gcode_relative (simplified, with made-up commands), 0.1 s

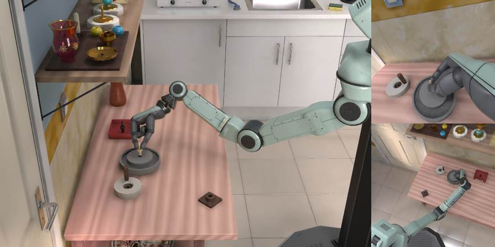R 718 -403 90, 33 59 -74, 87 -50 -1, 0, tips 20 44 148, 22 66 150, 8 54 76, -13 52 67. Camera 1084 1207 1152, -28 -81 -51, -95 33 0

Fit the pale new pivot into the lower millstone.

G91 G1 X0.1 Y0.0 Z-3.5
